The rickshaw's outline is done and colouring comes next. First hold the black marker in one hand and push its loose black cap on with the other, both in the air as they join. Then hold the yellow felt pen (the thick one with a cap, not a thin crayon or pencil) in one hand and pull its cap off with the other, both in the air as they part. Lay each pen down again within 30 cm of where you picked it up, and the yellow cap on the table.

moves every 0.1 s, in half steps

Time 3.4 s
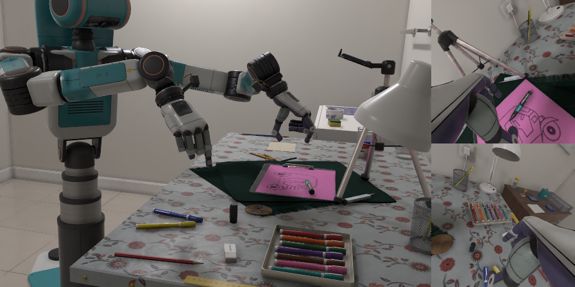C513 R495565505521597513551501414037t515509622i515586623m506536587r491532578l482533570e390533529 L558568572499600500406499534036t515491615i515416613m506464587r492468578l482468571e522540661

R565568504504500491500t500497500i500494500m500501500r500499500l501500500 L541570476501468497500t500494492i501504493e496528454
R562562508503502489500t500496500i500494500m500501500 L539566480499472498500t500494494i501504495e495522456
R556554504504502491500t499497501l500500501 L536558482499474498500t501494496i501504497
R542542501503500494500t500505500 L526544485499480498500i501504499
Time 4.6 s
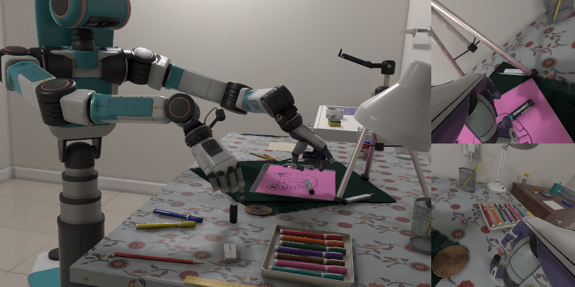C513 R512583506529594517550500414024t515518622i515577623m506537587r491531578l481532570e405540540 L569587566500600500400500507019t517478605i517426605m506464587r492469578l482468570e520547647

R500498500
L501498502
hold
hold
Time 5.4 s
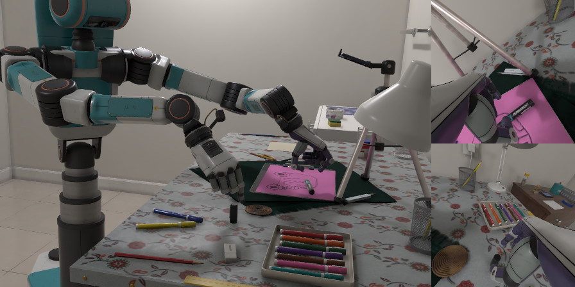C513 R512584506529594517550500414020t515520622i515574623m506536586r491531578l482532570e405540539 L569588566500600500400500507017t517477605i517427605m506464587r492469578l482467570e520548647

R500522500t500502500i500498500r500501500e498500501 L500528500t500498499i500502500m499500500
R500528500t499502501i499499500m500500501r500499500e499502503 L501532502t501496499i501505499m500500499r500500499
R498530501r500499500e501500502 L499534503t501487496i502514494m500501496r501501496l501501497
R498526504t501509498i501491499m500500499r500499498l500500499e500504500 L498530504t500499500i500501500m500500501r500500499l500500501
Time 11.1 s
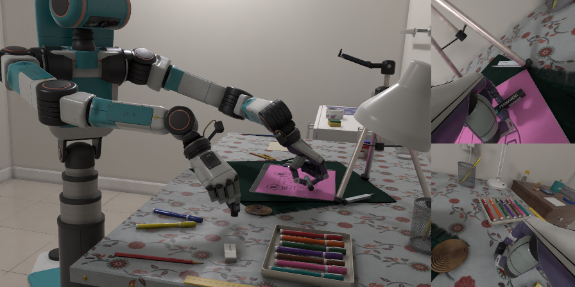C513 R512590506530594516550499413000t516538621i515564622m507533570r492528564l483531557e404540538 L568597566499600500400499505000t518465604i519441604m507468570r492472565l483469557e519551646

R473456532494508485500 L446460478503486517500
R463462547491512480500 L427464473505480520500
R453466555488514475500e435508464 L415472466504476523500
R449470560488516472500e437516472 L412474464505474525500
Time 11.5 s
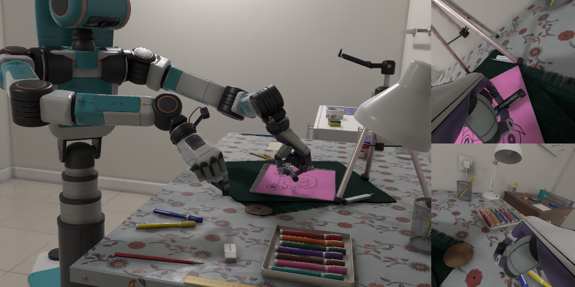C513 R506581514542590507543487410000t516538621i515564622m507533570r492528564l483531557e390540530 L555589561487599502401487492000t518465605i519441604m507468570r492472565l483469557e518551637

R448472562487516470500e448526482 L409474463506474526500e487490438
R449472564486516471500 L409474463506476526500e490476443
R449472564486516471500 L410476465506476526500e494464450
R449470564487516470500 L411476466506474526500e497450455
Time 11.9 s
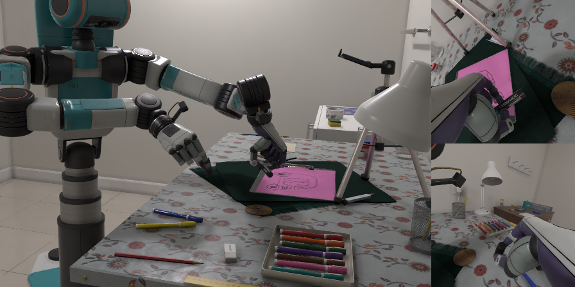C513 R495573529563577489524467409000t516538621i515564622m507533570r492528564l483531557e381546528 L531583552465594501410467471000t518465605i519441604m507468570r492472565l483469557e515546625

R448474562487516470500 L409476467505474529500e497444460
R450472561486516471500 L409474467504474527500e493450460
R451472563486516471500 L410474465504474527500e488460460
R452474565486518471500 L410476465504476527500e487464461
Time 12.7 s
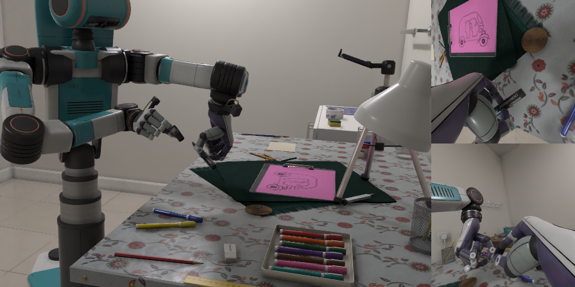C513 R475560554582541461486447416000t515538621i515564622m507533570r492528564l483531557e384565537 L493573539435576491443444441000t518465605i519441604m507468570r492472565l483469557e510528610

R472484539490514478500e514554543 L464490486502490511500e494486490
R488494519491510484500e505540532 L483494494500494507500e498494497
R503502501494506490500e498526520
R508506490497504495500e493520511 L500500500
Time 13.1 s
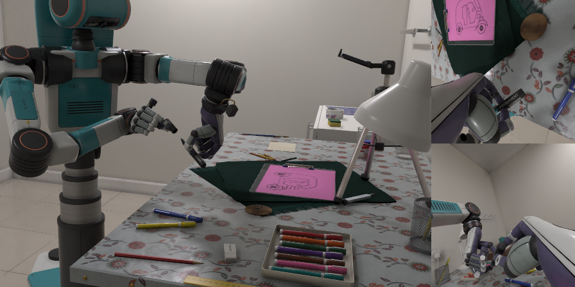C513 R470557560583525451471444422000t515538621i515564622m507533570r492528564l483531557e385574543 L486571537431571487451440436000t518465605i519441604m507468570r492472565l483469557e510526608

R509508488e491516508
Re491510505
hold
R500500500
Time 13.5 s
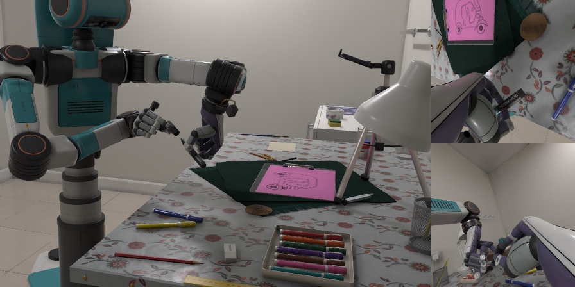C513 R472558558583524450469444423000t515538621i515564622m507533570r492528564l483531557e383576545 L486571537430570487452440436000t518465605i519441604m507468570r492472565l483469557e509526608

hold
hold
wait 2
R498498501 L497500499
hold
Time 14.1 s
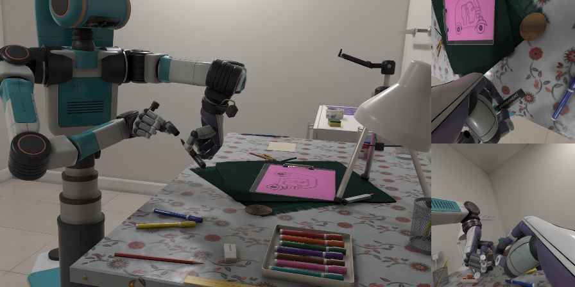C513 R472558558583524450469444423000t515538621i515564622m507533570r492528564l483531557e383576545 L486571536430570487452440436000t518465605i519441604m507468570r492472565l483469557e509526608

hold
R503506498496504498500e500510507 Lt501484489r500499498
R508512493494506497500e499516514
R512512488e495516512
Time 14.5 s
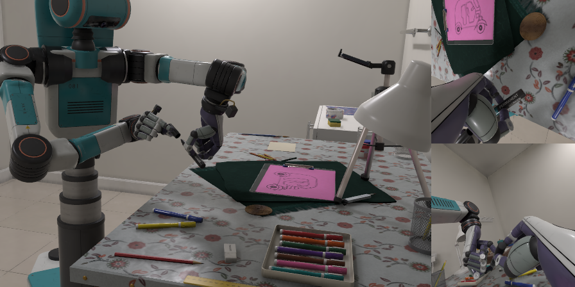C513 R473560557582521447467442425000t515538621i515564622m507533570r492528564l483531557e383578546 L486571536430570487452440436000t517465604i519441604m507468570r492471564l483469557e509527608

R512508481e491514508
R509508481e490514506
R509506483e490512506
R507504489498500501500e492512507
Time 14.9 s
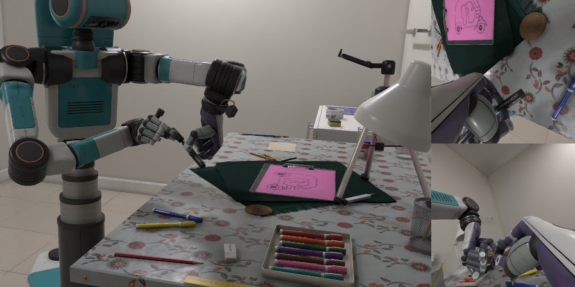C513 R475561553582521447467442426000t515538621i515564622m507533570r492528564l483531557e381581548 L486571536430570487452440436000t517465604i519441604m507468570r492471564l483469557e509527608

R506504490e493512508
R504504491
R503500494
R502500496
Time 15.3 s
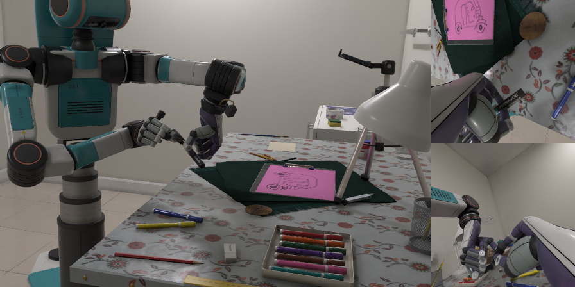C513 R476562551582521446467442426000t515538621i515564622m507533570r492528564l483531557e380582549 L486571536430571487451440436000t518465604i519441604m507468570r492471564l483469557e509527608

R505502497
R504502500
R504502502
R502502503
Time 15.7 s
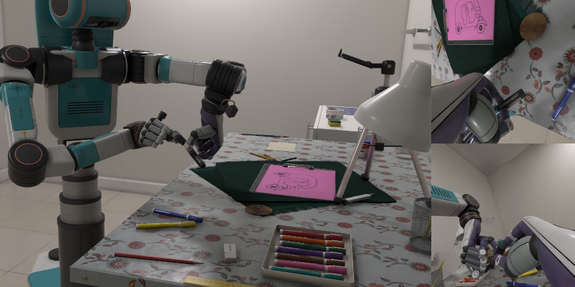C513 R477563551582521447467442426000t515538621i515564622m507533570r492528564l483531557e380582549 L486571536430571487452440436000t518465604i519441604m507468570r492471564l483469557e509527608

R502502503
R502504503500502500500 L498498501
R502504503497504499500
R503504501492508498500
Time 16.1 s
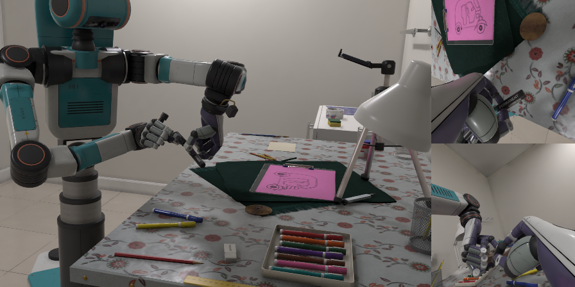C513 R478564551581520445465440428000t515538621i515564622m507533570r492528564l483531557e381583550 L486571536430570487452440436000t517465604i519441604m507468570r492471564l483469557e509527608

R503502501489512497500e510512522
R504502500486514496500e509522532
R504502500485514497500e509524534
R503504498489512497500e507520528
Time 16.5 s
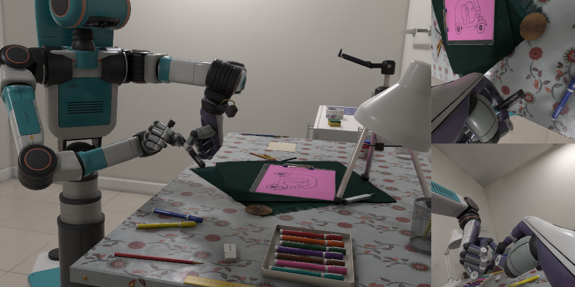C513 R478564551575513435457434438000t515538621i515564622m507533570r492528564l483531557e384587556 L486571536430570487452440436000t517465604i519441604m507468570r492471564l483469557e509527608

R502502496492508498500
Rt503525487i505472490e501506509
hold
hold
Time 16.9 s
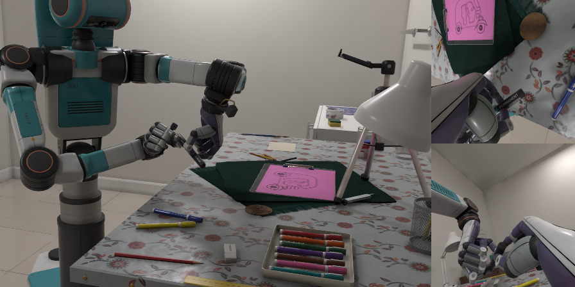C513 R479564550573511433455433441000t515538621i515564622m507533570r492528564l483531557e384588558 L486571536430571487452440436000t517465604i519441604m507468570r492471564l483469557e509527608

hold
R505502493
R508506486
R510506485
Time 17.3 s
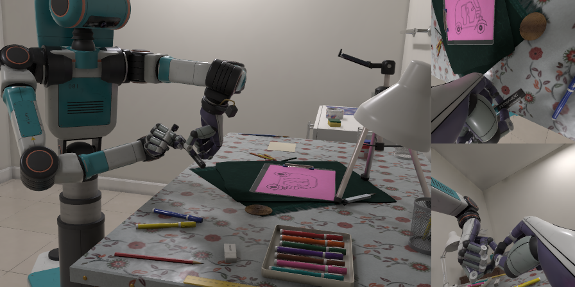C513 R480565548573510433455433441000t515538621i515564622m507533570r492528564l483531557e384588558 L486571536430571487452440436000t518465604i519441604m507468570r492471564l483469557e509527608

R509506488
R509506488
R508506486
hold
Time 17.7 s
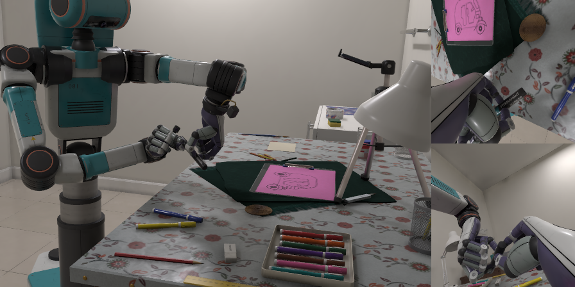C513 R481566547574510433455433441000t516539621i515564622m507533570r492528564l483531557e384588558 L487572536430571487452440436000t519465604i519441603m507468570r492471564l483469557e509527608

hold
R501502497
R497498502
R494498506
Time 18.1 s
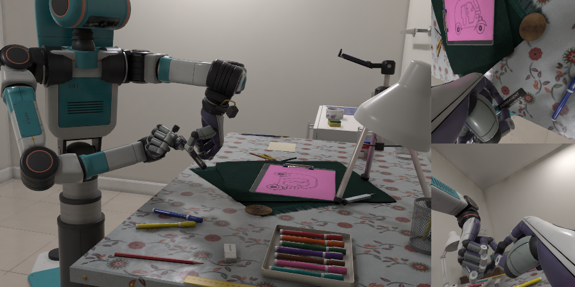C513 R480565548574510433455433441000t516538621i515564622m507533570r492528564l483531557e384588558 L486572536430570487452440436000t519465604i519441603m507468570r492471564l483469557e509527608

R495496507
hold
hold
R498498501
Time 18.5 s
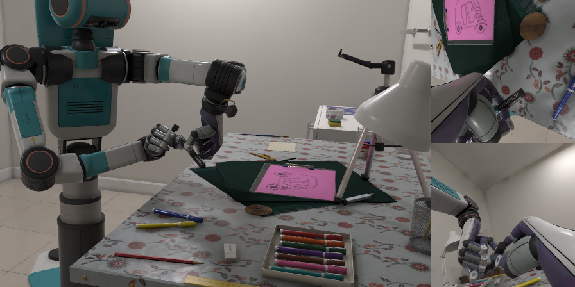C513 R480565548573511433455433441000t515538621i515564622m507533570r492528564l483531557e384589558 L486571536430570487452440436000t518465604i519441603m507468570r492471564l483469557e509527608

hold
hold
L498498501
hold
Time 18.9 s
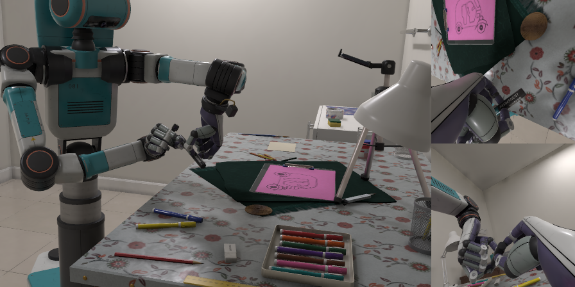C513 R480565549573511433455433440000t515538621i515564622m507533570r492528564l483531557e384589558 L486571537430571487452440436000t518465604i519441603m507468570r492471564l483469557e509527609

R497498499
R497498499
hold
hold
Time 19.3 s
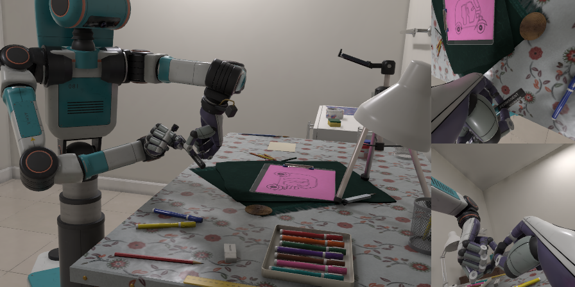C513 R480565548573511433455433441000t515538621i515564622m507533570r492528564l483531557e384589558 L486571536430571487452440436000t518465604i519441604m507468570r492471564l483469557e509527608

hold
Rt501513495i502485496r500500499
Rt500501500i500501500r500500501
Rt500499500r499500500 Li503515491
Ri500501500r500500499
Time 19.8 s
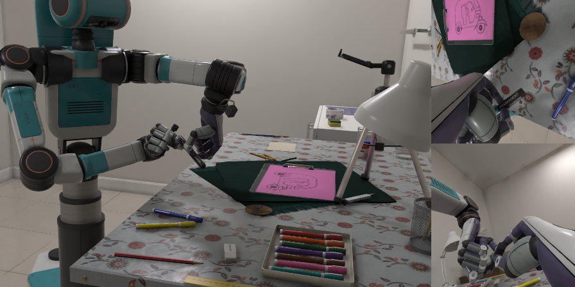C513 R480565548573511433455433441000t515537622i515565623m507533570r492528565l483531557e384589558 L486571536430571487451440436000t518465604i519441604m507468570r492471564l483469557e509527608

Rt500500499r500500499
Rt500500499i500501500
Rt500496499i500505500m500500501r500500501
Rt501489500i500508501m500502505r500501506l500500502
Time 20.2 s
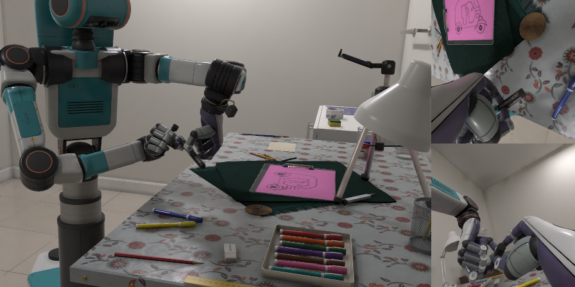C513 R480565548573511433455433441001t515534621i516567623m507533570r492528565l483531557e384589558 L486571536430571487451440436000t518465604i519441604m507468570r492471564l483469557e509527608

Rt501487500m500501510l500500508
Rt500492500m500502512r499502509
Rt500498501i499500500m500501507r499502507l500501507
Ri499498500m500502504r499501503
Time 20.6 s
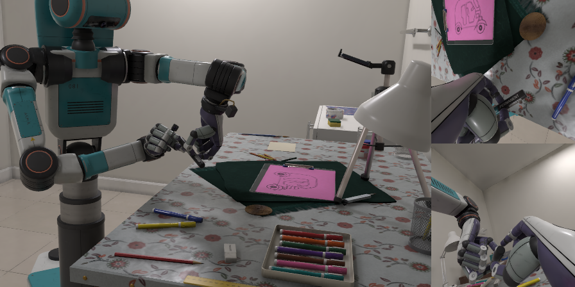C513 R480565548573511433455433441016t515523621i515574623m507535582r491530575l483531565e384589558 L486571536430571487451440436000t517465604i519441604m507468570r492471564l483469557e509527608

Rm500501503r500501503l499502506
R499498505i500498500m499501504
R494496510l500501503
R488492516m500501502l500500502e502500499
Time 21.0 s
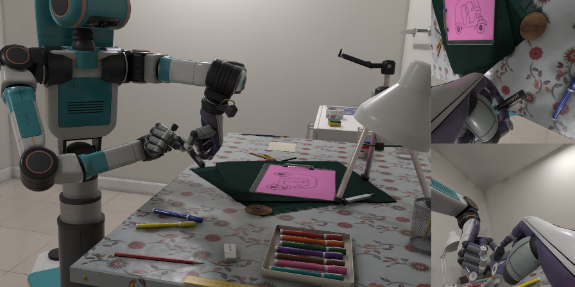C513 R479565549573511433455433440015t515524622i515571623m506536586r491531578l482532570e384589558 L486571536430570487452440436000t517465604i519441604m507468570r492471564l483469557e510527608

R484488523e499506505 L500498500
R479484531e492518521
R481486527e490520527 L500498500
R488490519
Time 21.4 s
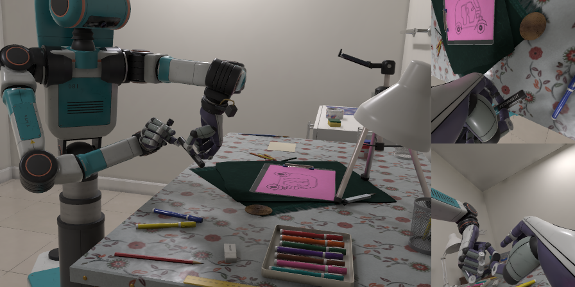C513 R475562555573511433455433440015t515524622i515571623m507536586r491531578l482532570e382592562 L486571536430570487451440436000t517465604i519441604m507468570r492471564l483469557e509527608

R493494511
hold
hold
hold
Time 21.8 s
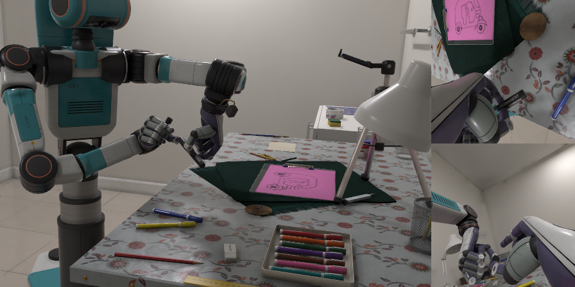C513 R474561556574511433456433440015t515524622i515571623m507536586r492531578l482532571e382592562 L486571536430570487452440436000t517465604i519441604m507468570r492471564l483469557e509527608

R498498501500502500500
hold
Rt499497500i500505500
Rt499487502i500516500
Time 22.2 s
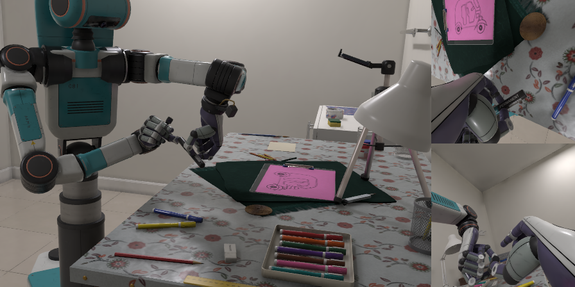C513 R474561556573511432455433441016t515523622i515572623m507536586r492531578l482532571e382592563 L486571536430570487452440436000t517465604i519441604m507468570r492471564l483469557e509527608

Rt499475501i500525497
Rt500472499i501526495
Rt501479498
hold
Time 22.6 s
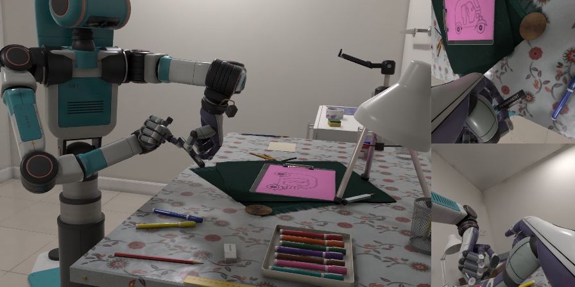C513 R474561556573511432455433441061t515493622i516602619m507536586r491531578l482532571e382592563 L486571536430570487452440436000t517465604i519441604m507468570r492471564l483469557e509527608

Ri500503499
hold
R499500498t500501500i500498501 L501500502
R499502494502500503500t500504501i500496501 L508502507500500496500
R500502488506498506500t500512502i500489503m500499497r500499497l501500498 L520506511502502492500e505486509
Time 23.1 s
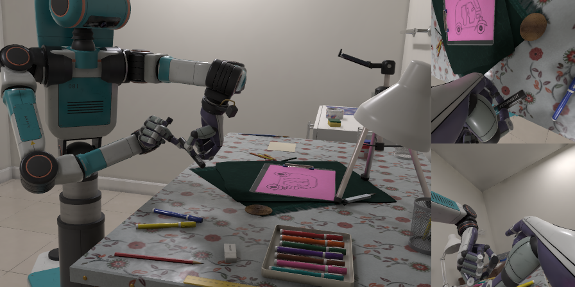C513 R474562555573512432456433440062t515492622i516601619m507536586r492531578l482532571e382592562 L487572537431571487451441436000t517465604i519441604m507468570r492471564l483469557e510527609

R499504478510498513500t500502500i500499501m499500500r499500500l501500500 L540510521502502487500t503484490i503516490e511472515
R498508464514498520500t500501499i500499500m500500501r500500501 L557516529503502482500e514474524
R499512454520496526500t500499498i500499500r500500501 L569520539503504477500
R500514449522496529500t500502499i500498500m500500501 L578524542503506473500
